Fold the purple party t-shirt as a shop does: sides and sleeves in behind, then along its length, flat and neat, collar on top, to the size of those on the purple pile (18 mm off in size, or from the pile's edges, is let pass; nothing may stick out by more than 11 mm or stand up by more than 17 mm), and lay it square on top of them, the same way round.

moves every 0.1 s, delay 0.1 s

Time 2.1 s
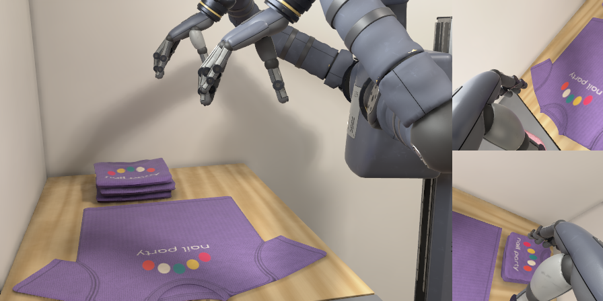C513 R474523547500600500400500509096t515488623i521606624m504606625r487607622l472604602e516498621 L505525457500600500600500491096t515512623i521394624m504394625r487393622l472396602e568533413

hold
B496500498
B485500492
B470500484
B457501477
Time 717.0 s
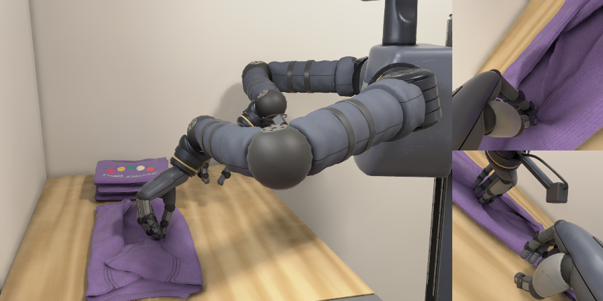C513 R489584543475597495409475466021t515529624i521565625m504565625r487565622l472568609e520535636 L462599502503599486599498511000t513458625i521449626m505449626r487453622l472451609e517545437

L497496499
L497496499
L497496499
L497497500
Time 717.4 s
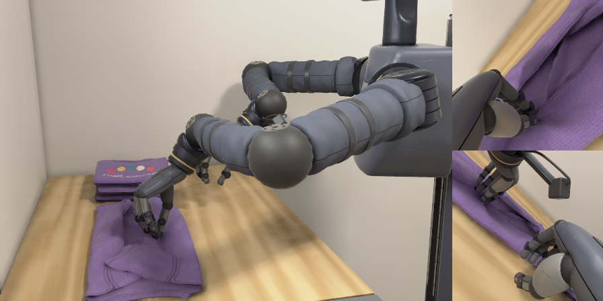C513 R489584543475597495409475466021t515529624i521565625m504565625r487565622l472568609e520535636 L460598501502599487599499511000t513458625i521449626m505449626r487453622l472451609e517544436

L498498500
hold
L500499500
hold
hold
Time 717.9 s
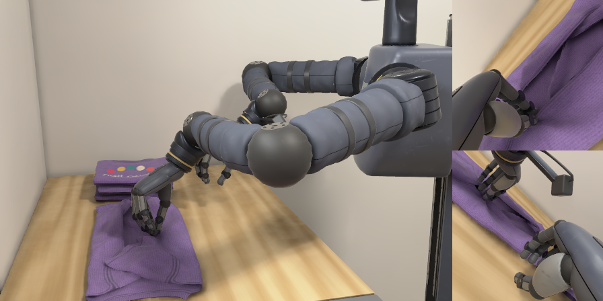C513 R489584543475597495409475466021t515529624i521565625m504565625r487565622l472568609e520535636 L459597501503599487599499511000t513458625i521449626m505449626r487453622l472451609e517544436

hold
L499500500
L498500499
L497500499
L495500499
L494500499
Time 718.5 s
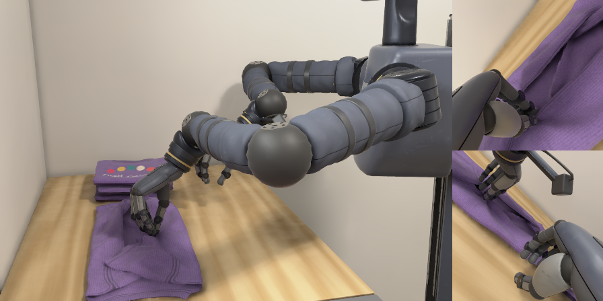C513 R489584543475597495409475466021t515529624i521565625m504565625r487565622l472568609e520535636 L459597501503599487599499511000t513458625i521449626m505449626r487453622l472451609e517544436

L494500499500501500500
L494500499
L494501499500500500500
L495502499
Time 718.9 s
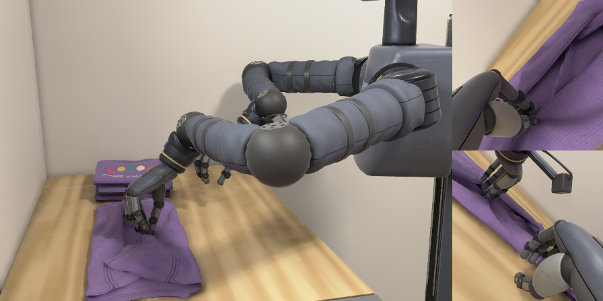C513 R489584543475597495409475466021t515529624i521565625m504565625r487565622l472568609e520535636 L456597501503599487599499510000t513458625i521449626m505449626r487453622l472451609e516544437

L496503499
L497502499
L498501499
hold
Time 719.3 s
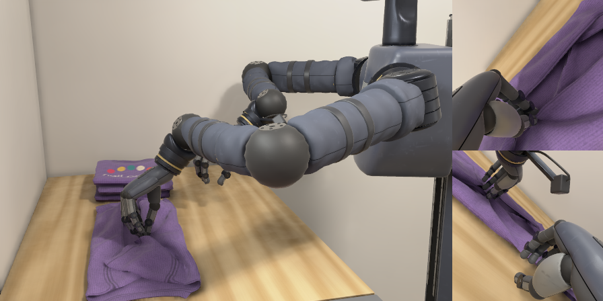C513 R489584543475597495409475466021t515529624i521565625m504565625r487565622l472568609e520535636 L454598500503599487599499511000t513458625i521449626m505449626r487453622l472451609e516544437

hold
L500500500
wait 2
L499500501t506466483r500499500
L498501501t504476489i498512495m500505497r500495500l499496501
L498501502t502496497i499498499m499494499r500491500l499490501
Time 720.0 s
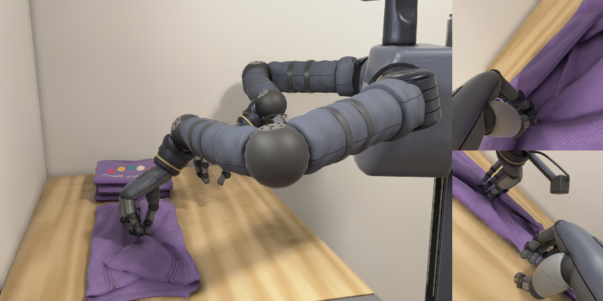C513 R489584543475597495409475466021t515529624i521565625m504565625r487565622l472568609e520535636 L453598500503599487599499511000t513458625i521449626m505449626r487453622l472451609e516544438

L498500502t502511500i500488500m500489500r499480502l500484500
L498497502t503514500i500491498m500488499r500486501l500489500
L498495502t502515501i500489499m500492500r500492499l501494499
L498494502t500506500i500494500m500497500l501496500e497495503
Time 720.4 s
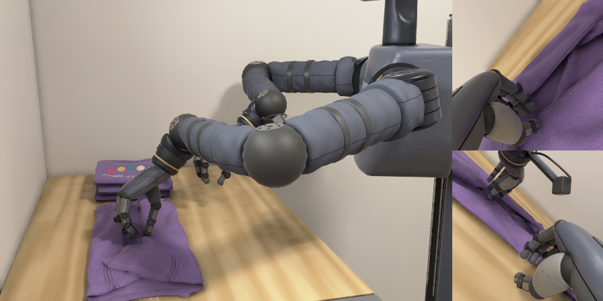C513 R489584543475597495409475466021t515529624i521565625m504565625r487565622l472568609e520535636 L453598501503599487599499511012t515466624i521440625m504438625r487436623l472437610e515545438

L498493502t500501500i500497501l501497500e497495503
L499493502i500500501e497494503
L499494502t500499500e498496502
L499494502
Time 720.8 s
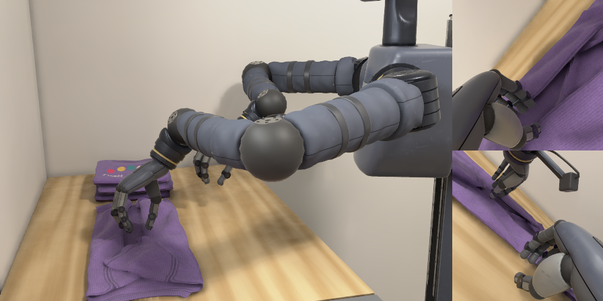C513 R489584543475597495409475466021t515529624i521565625m504565625r487565622l472568609e520535636 L452595502503599486599499511022t515472624i521435626m504435625r487434622l473433609e514543439

L499494502
L499494502
L499494502
L500494502
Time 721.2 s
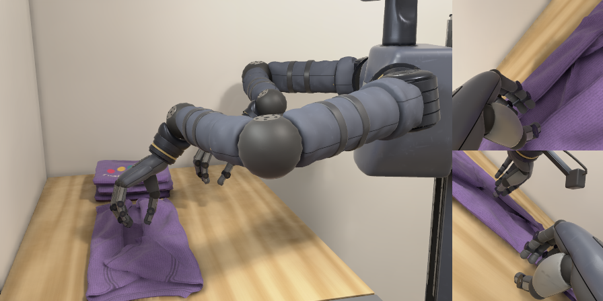C513 R489584543475597495409475466021t515529624i521565625m504565625r487565622l472568609e520535636 L451593503503599487599499511021t515471624i521435626m504435625r487434622l473433609e514542440

L500494501
L500495501
L500496501
L500496501
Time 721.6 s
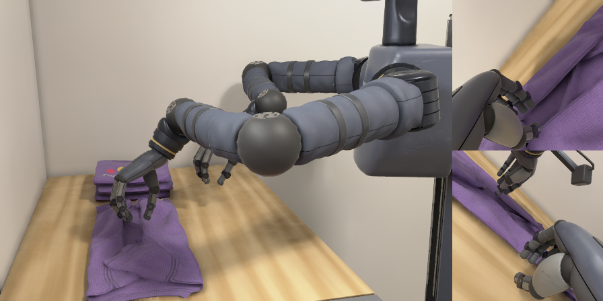C513 R489584543475597495409475466021t515529624i521565625m504565625r487565622l472568609e520535636 L451590503503599487599499511021t515471624i521435626m504435625r487434622l473433609e513541440

L500497501
hold
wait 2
L498498501500502500500
L497496503500504500500
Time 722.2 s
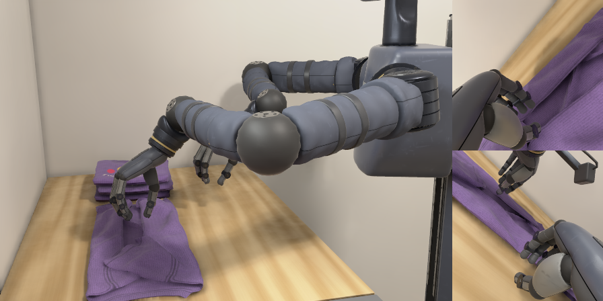C513 R489584543475597495409475466021t515529624i521565625m504565625r487565622l472568609e520535636 L451590503503599487599499511021t515471624i521435626m504435625r487434622l473433609e513540440

L495493506501507500500
L494491507502510501500
L492490508502512501500
L490490510502513501500
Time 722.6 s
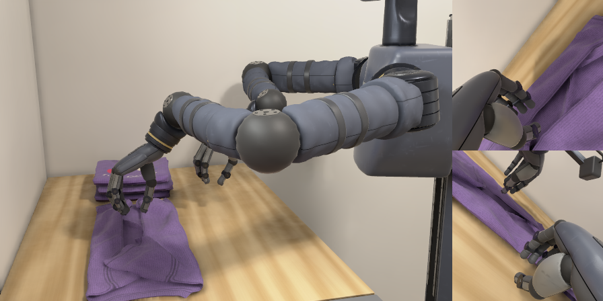C513 R489584543475597495409475466021t515529624i521565625m504565625r487565622l472568609e520535636 L449587506501599488600499500021t515471624i521435626m504435625r487434622l473433609e513540440

L488491511503514501500
L488492512503514501500
L487493512502514502500
L486493512501515502500
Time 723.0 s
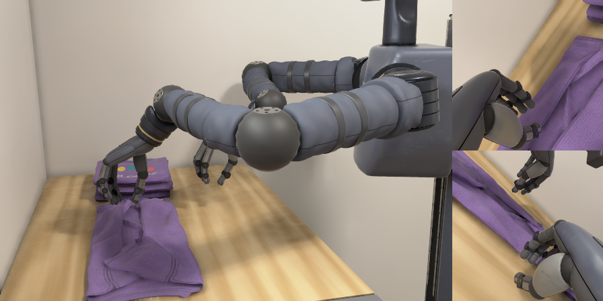C513 R489584543475597495409475466021t515529624i521565625m504565625r487565622l472568609e520535636 L444583510498600491598501480021t515471624i521435626m504435625r487434622l473433609e513539441

L485494512501515502500
L484494513501514502500
L483495514501514501500e493498511
L483496514501514501500e494497510
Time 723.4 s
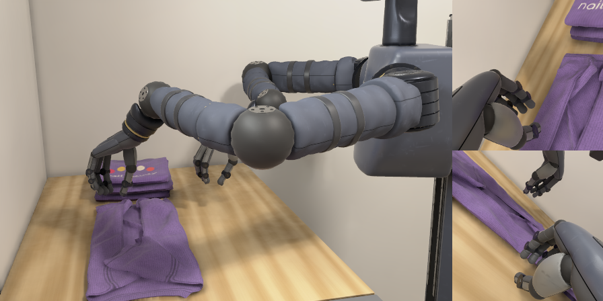C513 R489584543475597495409475466021t515529624i521565625m504565625r487565622l472568609e520535636 L437580516493600493591504459021t515471624i521435626m504435625r487434622l473433609e511539444

L484497513501513502500
L486498510501510502500
L490499508501507501500
L493500505501505500500
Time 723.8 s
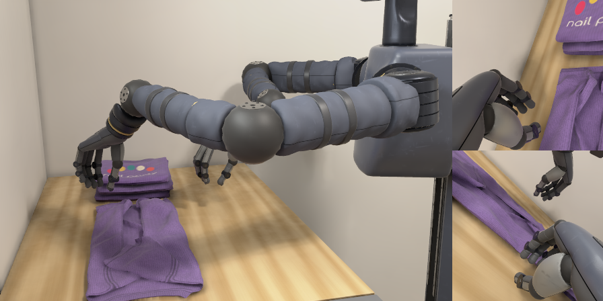C513 R489584543475597495409475466021t515529624i521565625m504565625r487565622l472568609e520535636 L430579521490599496582506443021t515471624i521435626m504435625r487434622l473433609e507538449

L497499503500503500500
hold
hold
hold
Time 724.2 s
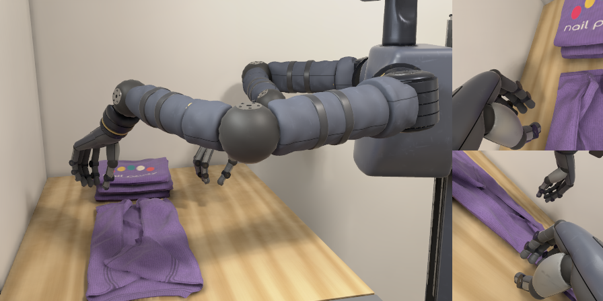C513 R489584543475597495409475466021t515529624i521565625m504565625r487565622l472568609e520535636 L428579523490599497579506439021t515471624i521435626m504435625r487434622l473433609e506539451

B500500501
B500500511
B500500528
R501500498 L500500498 B500500545
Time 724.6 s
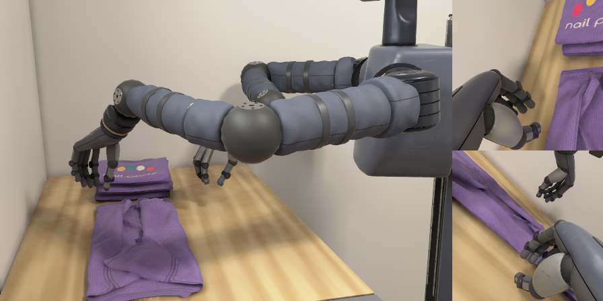C513 R489584541475597494410475464021t515529624i521565625m504565625r487565622l472568609e519535635 L429579519490599496580506441021t515471624i521435626m504435625r487434622l473433609e507539450

L500500496 B500500550
B500500543
B500500525
hold
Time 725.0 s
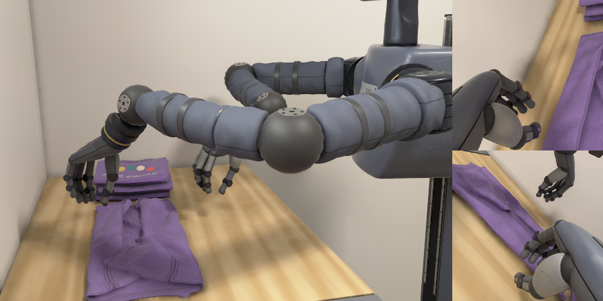C513 R490584525476597491416475452021t515529624i521565625m504565625r487565622l472568609e507535622 L433579495491599496588506452021t515471624i521435626m504435625r487434622l473433609e521539437

R499499503 L500500504
hold
R500500500 L500500500
hold
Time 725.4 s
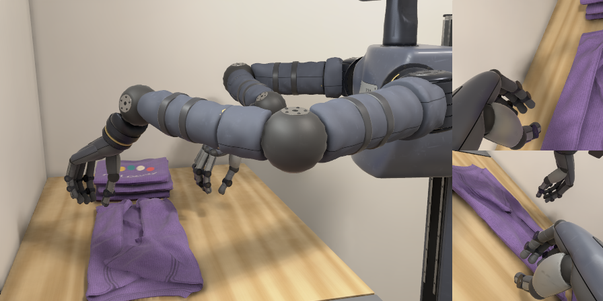C513 R490584526476597491416475452021t515529624i521565625m504565625r487565622l472568609e506535621 L433579495491599495588506452021t515471624i521435626m504435625r487434622l473433609e522539436

hold
hold
L503500496500498500500t500508500i500492500m500492500r500492500l500491500
L506500491501496500500t500517500i500483500m500483500r500486500l500485500
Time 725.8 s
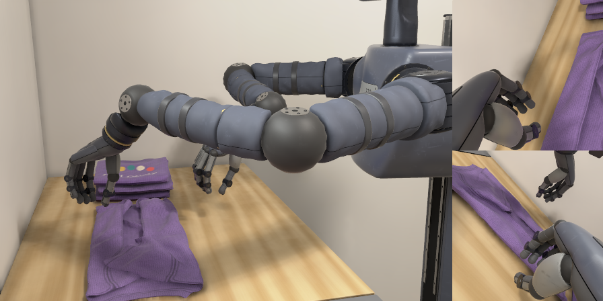C513 R490584526476597491416475452021t515529624i521565625m504565625r487565622l472568609e506535621 L434579495491599495588506452022t515472624i521435626m504435625r487434622l473433609e522539437

L509501485501493499500t500523500i500477500m500477500r500479500l499477499
L512501482501491499500t500525500i500476500m500475500r500475500l500477495
L515503478502489499500t500520500i500482500m500478500r500477500l500482494
L517504476502488499500t500513500r500485499l501492496
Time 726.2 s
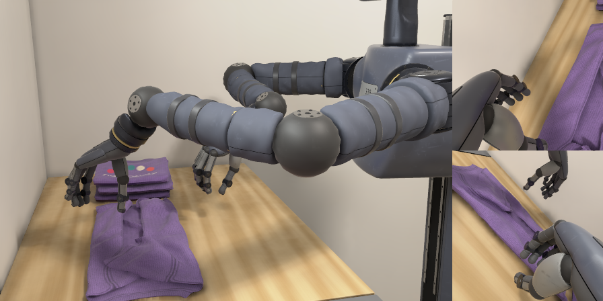C513 R490584525476597491416475452021t515529624i521565625m504565625r487565622l472568609e506535621 L437579490492600496592506461070t515495625i521410626m504410626r487411622l472407608e526539432

L517505476502488499500t500507499i500494499l500494497
L516506476502487499500l499496498
L516507477502487498500l499496498
L516507478501487498500
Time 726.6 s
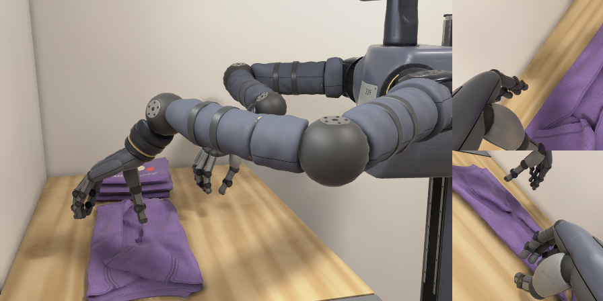C513 R490584525476597491416475452021t515529624i521565625m504565625r487565622l472568609e506535621 L445582478494600498598506481096t515510624i521397625m504397625r487396621l472399604e534540424

L516509479500487498500
L516511479499486498500
L515514480498486498500e511500492
L515515482498487498500e510499493
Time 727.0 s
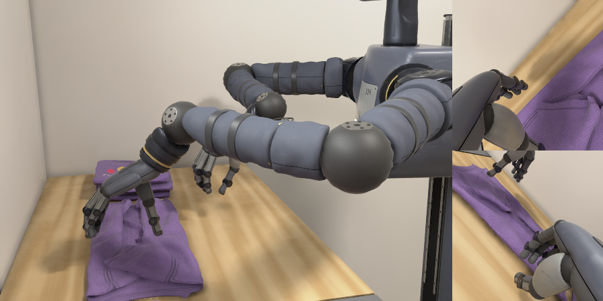C513 R490584525476597491416475452021t515529624i521565625m504565625r487565622l472568609e506535621 L452586469497600497600503502096t515510624i521397625m504397625r487396621l472397603e540541419

L513514484499488498500
L511514487499490498500
L508510491499493498500
L505507494499495499500
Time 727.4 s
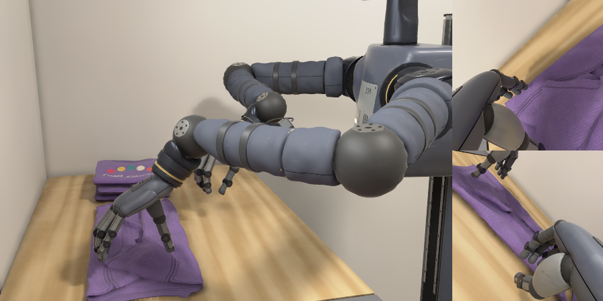C513 R490584525476597491416475452021t515529624i521565625m504565625r487565622l472568609e506535621 L458592463500600495598501518096t515510624i521397625m504397625r487396621l472397603e544541416

L503503497
hold
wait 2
L499501501
L499502500
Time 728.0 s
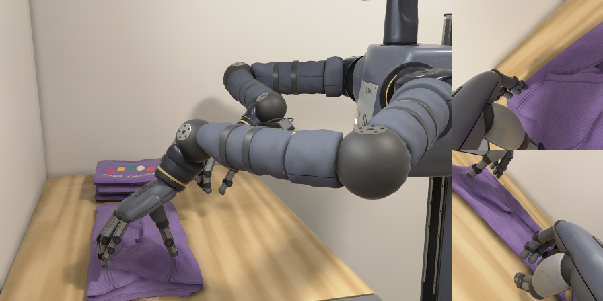C513 R490584525476597491416475452021t515529624i521565625m504565625r487565622l472568609e506535621 L459593461501600495598500521096t515510624i521397625m504397625r487396621l472397603e545542416

L500504500
L500505500501500499500
L500506500
L500507500
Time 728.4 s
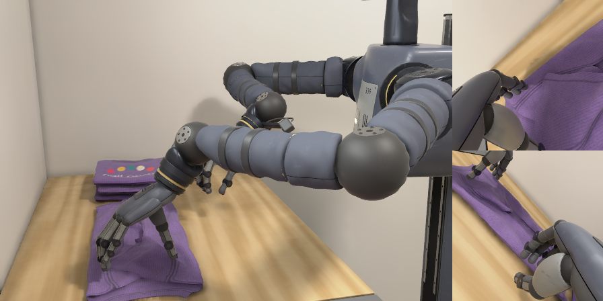C513 R490584525476597491416475452021t515529624i521565625m504565625r487565622l472568609e506535621 L459595461501600495598500521096t515510624i521397625m504397625r487396621l472397603e545542416

L500507500
L500507500501499500500
L500507500
L500505500
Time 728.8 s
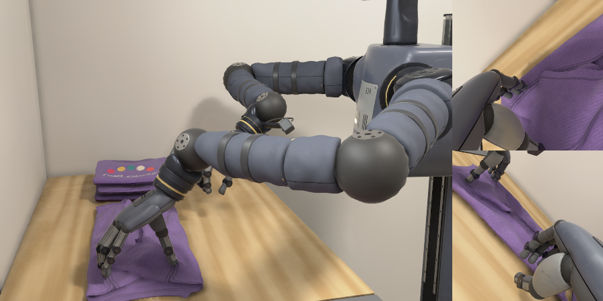C513 R490584525476597491416475452021t515529624i521565625m504565625r487565622l472568609e506535621 L459598461502600496598499522096t515510624i521397625m504397625r487396621l472397603e545543416

L500503500
L500502500
L500502500500500499500
hold
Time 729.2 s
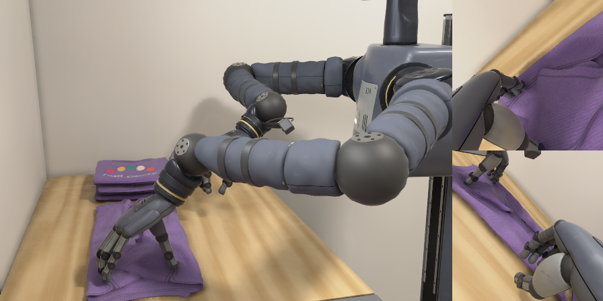C513 R490584525476597491416475452021t515529624i521565625m504565625r487565622l472568609e506535621 L459600461502600497598499522096t515510624i521397625m504397625r487396621l472397603e545544416

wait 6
L501501500
hold
L500502500
hold
hold
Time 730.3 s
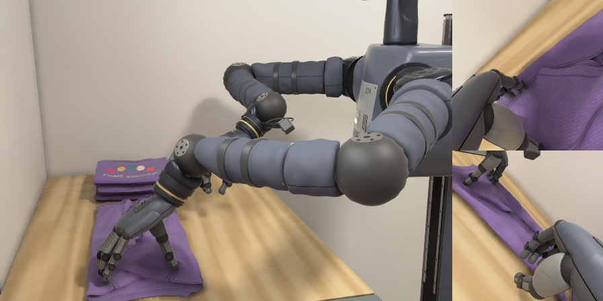C513 R490584525476597491416475452021t515529624i521565625m504565625r487565622l472568609e506535621 L459600461502600497598498522096t515510624i521397625m504396625r487396621l472397603e544544417

L500502499
L501502498
L501502496
L501502495i500499500
L502502493
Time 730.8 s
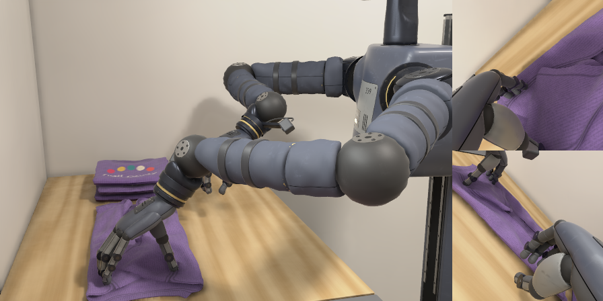C513 R490584526476597491416475452021t515529624i521565625m504565625r487565622l472568609e506535621 L459600461502600497598499522096t515510624i521397625m504396625r487396621l472397603e545544416

L502502492
L502502492
L502502492
L502502492
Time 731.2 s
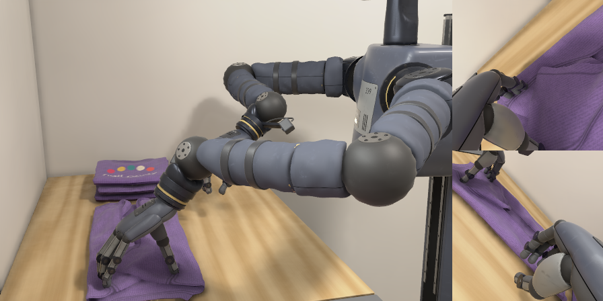C513 R490584526476597491416475452021t515529624i521565625m504565625r487565622l472568609e506535621 L460600458502600496598499522096t515510624i521397625m505396625r487396621l472397603e547544415

L501502493
L501502493m499501500
L502502493
L501502494
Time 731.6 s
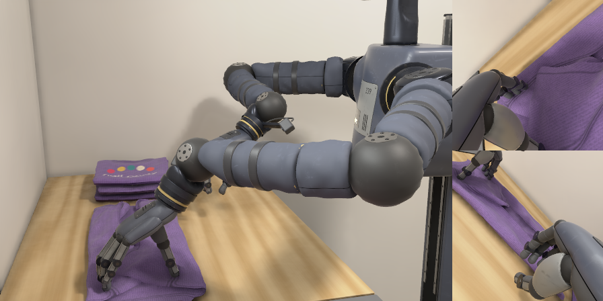C513 R490584526476597491416475452021t515529624i521565625m504565625r487565622l472568609e506535621 L460600455502600496598499521096t515510624i521397625m505396625r487396621l472397603e548544414

hold
hold
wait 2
L501502498m499500501
hold
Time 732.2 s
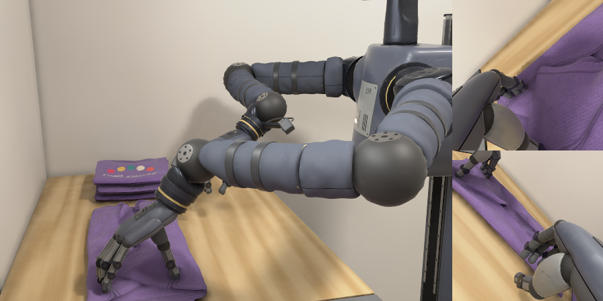C513 R490584526476597491416475452021t515529624i521565625m504565625r487565622l472568609e506535621 L460600454502600496598499521096t515510624i521397625m504396625r487396621l472397603e549544414

hold
Li500498499
Lm498501500
hold
L500502499500500500500
L500502500500500501500
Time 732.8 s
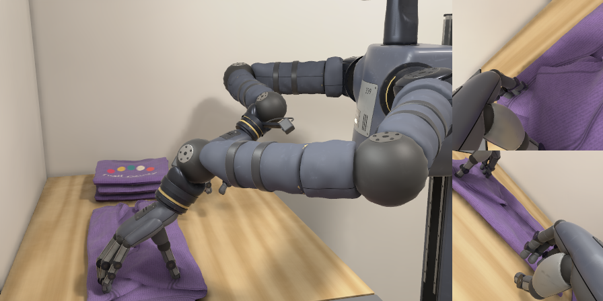C513 R490584526476597491416475452021t515529624i521565625m504565625r487565622l472568609e506535621 L460600454502600496598499521096t515510624i521398625m503396625r487396621l472397603e549544414

Li501496498
L501501499
L501501498i501496498m500500501
L500502497i501495498
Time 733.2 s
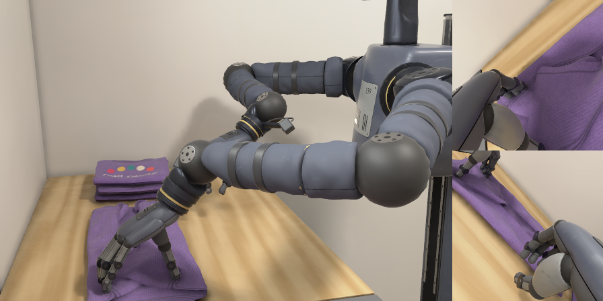C513 R490584526476597491416475452021t515529624i521565625m504565625r487565622l472568609e506535621 L461601454500600496598500521096t515510624i521398625m503396625r487396621l472397603e550544413

L500502497500501500500
L501501496i501494497
L501501496500501499500i501494497
L501502496i500498499m500500499
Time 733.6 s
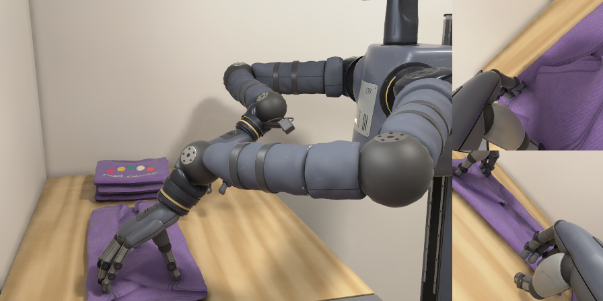C513 R490584526476597491416475452021t515529624i521565625m504565625r487565622l472568609e506535621 L461601453500600496598501520096t515510624i522397625m504396626r487396621l472397603e551544413

Li499500500
L500502497
L500501498500501500500
hold
